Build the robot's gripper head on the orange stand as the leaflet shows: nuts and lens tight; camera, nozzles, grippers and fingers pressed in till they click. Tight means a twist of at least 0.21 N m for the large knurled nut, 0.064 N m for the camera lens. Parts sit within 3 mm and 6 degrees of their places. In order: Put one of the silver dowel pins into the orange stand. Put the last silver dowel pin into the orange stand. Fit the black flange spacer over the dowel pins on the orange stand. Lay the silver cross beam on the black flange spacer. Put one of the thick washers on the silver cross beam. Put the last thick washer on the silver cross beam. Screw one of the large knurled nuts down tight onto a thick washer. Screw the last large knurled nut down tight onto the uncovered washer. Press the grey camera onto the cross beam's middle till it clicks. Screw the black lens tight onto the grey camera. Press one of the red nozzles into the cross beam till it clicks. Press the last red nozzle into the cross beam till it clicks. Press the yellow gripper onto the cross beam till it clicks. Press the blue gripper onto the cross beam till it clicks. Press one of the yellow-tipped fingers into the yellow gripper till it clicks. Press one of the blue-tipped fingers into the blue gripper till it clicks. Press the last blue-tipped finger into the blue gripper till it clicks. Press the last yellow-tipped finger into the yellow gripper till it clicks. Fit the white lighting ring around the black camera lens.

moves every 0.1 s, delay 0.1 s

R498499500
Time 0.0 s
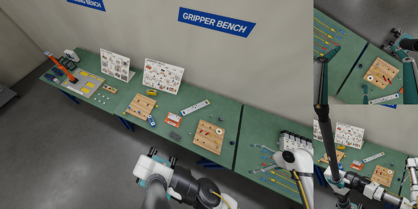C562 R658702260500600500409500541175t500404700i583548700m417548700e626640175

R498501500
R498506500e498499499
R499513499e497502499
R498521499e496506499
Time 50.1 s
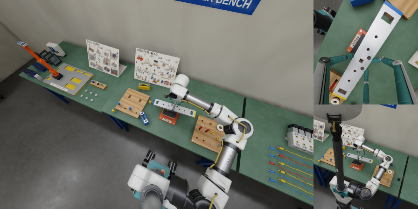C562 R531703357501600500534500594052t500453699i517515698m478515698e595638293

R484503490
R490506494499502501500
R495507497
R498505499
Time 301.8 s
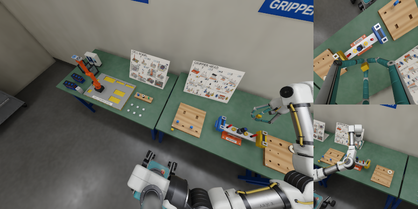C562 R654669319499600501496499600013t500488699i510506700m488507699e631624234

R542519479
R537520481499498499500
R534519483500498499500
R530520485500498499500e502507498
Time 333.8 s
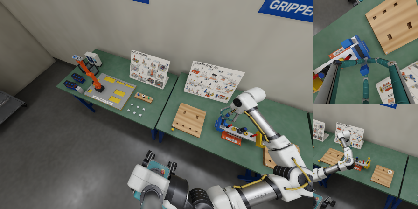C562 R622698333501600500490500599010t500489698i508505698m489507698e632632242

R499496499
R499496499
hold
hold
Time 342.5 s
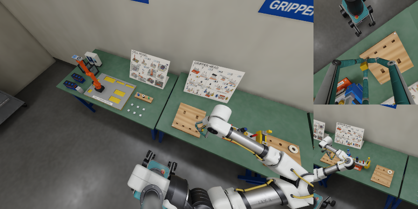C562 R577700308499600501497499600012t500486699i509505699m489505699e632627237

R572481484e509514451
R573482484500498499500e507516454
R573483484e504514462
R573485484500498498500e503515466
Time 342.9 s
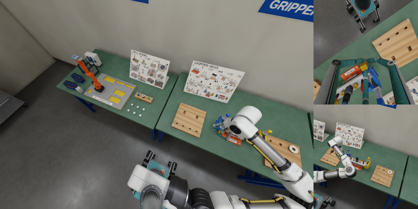C562 R603693303498600501495499600012t500486699i509505699m489505699e635631219

R571487484e501511473
R569488484500498499500i495496498m510491496
R566490485
R562491486499498499500
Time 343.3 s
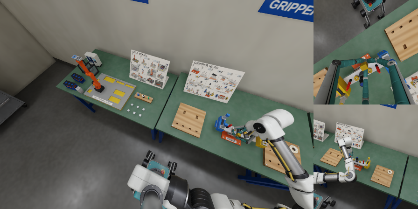C562 R629689297499600501493499600012t500486699i509505699m489505699e635635208

R558493487
R553493488
R550494488500499498500
R547495489e500500500
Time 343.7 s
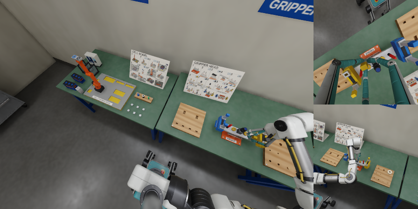C562 R650687293499600500491500600012t500486699i510505699m490505699e635637205

R543497489500499499500e500498501
R539498491500499499500
R535499492
R531501492500499499500
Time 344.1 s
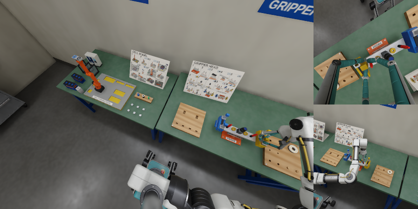C562 R666687290499600500490500599012t500486699i510505699m490505699e635637206

R527502493
R521505495i495497498m510490495
R515507497
R507510498
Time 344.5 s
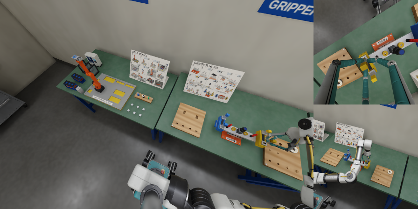C562 R676688288499600500489500599012t500486699i510505699m490505699e636638208

R502510498
R499507499
hold
R498499500
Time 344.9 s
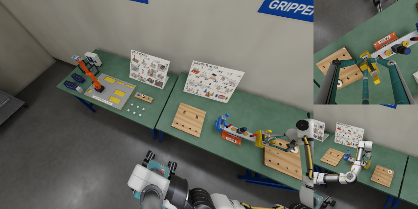C562 R678692288499600500489500599012t500486699i510505699m490505699e636639207

Rt499508498i496497499m510491495
hold
hold
R498500500500499499500
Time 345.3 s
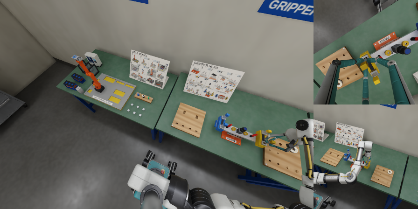C562 R678692288500600500489500599012t500485699i510505699m490505699e636639207

R497501501500499498500
R496503501499499498500
R496503501499499498500
R497503500
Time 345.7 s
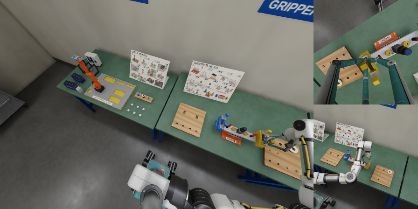C562 R677693288501600499488501599012t500485699i510505699m490505699e636639207

R498503500
R498503499
R498504499
R498504499
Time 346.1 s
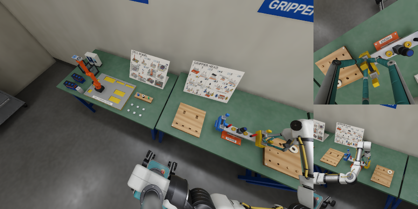C562 R677695288502600499487501599012t500485699i510505699m490505699e636640207

R499503499
hold
hold
R498499500
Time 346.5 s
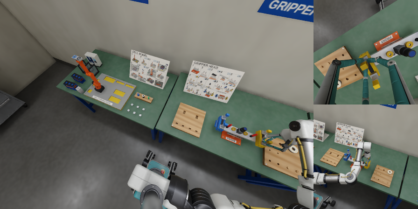C562 R677696288502600499487501599012t500485699i510505699m490505699e636640207

hold
hold
R499501499499500501500t499512496i492495497m512488494
R499503499t499519493i481489491m520482489
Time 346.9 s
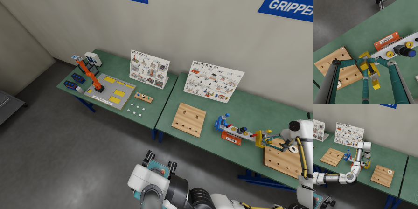C562 R677697288502600499487501599012t500486699i510505699m490505699e636641207

R499507499499500502500t499525490i475485487m527479485
R499508499t499524490m527478484
R499510499t499524490
R499511499t499523492i477486489
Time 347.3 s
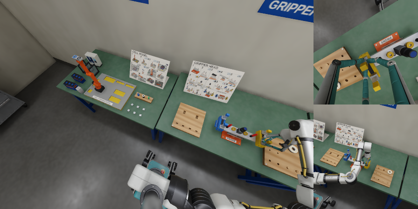C562 R678698288500600498487502599009t500487698i508504698m490505699e637641208

R499511499t499523491
Ri474486487m530484486
R500505499
R500500499
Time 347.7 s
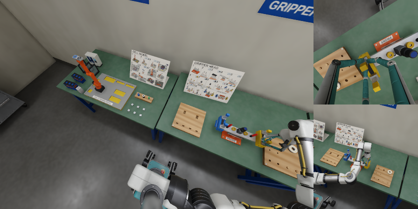C562 R679699289501600498487502599009t500487697i508504697m491505698e637641208

R500497499
R499495499
Re499495501
R499496499t500522492i473484486m529482485
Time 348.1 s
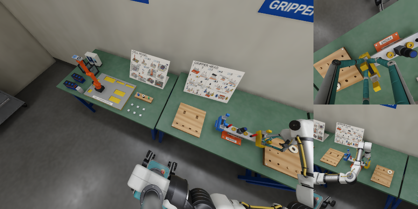C562 R678698288500600498487502599009t500488697i508505698m491506699e636641208

hold
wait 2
R498498499
hold
hold
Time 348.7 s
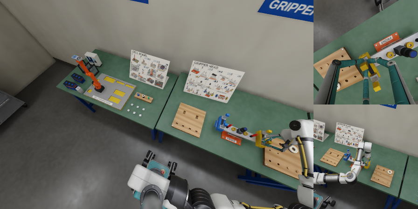C562 R677698288500600498487502599009t500488698i508505698m491506699e636640207

hold
Rt500513495i483490492m518488492
Rt500502499i497498499m503498499
Rt500499500i501500500m499500500
Rt500499500i501501500m499501500
Rt500499500i501501500m499501500
Rt500498500i502501500m499501500
Rt500494501i507503500m494503500
Rt500493501i507503501m494502500
Rt500496501i505503501
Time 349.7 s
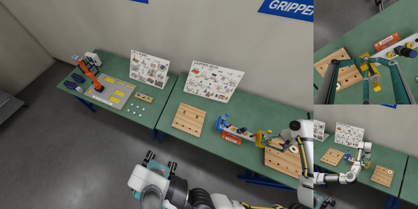C562 R677698288500600498487502599020t500483698i513507699m487509699e636640207

Rm498500500
R498495500i501501500
R499485500
R499474500
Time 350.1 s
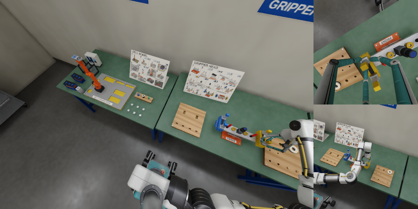C562 R677697288500600498487502599029t500479699i518510699m482510699e636639207

R499465500
R499463499
R499465499
R498472499
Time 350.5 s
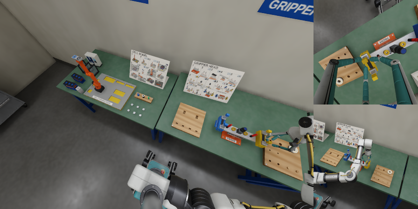C562 R677686288500600498487502599030t500479699i518511699m482510699e635637209

hold
R498493499
hold
hold
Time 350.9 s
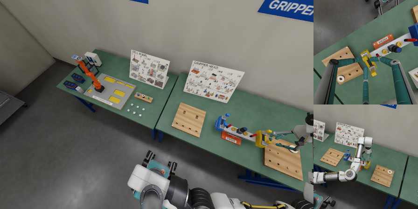C562 R677681288500600498487502599030t500479699i518511699m482510699e635635211

hold
B501498500
B503491500
B508480500
R502501498500500500500 B513467501
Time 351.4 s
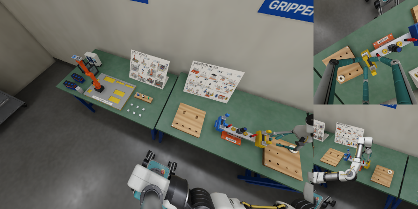C562 R678680288500600498487502599030t500479699i518511699m482510699e637635211

B517457501
B519450501
B521446500
B522445500
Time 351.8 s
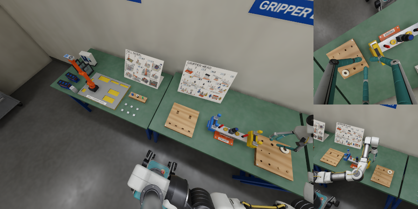C562 R680680287500600498487502599030t500479699i518511699m482510699e638635210

B521447501
B519452501
B517458501
B514467500
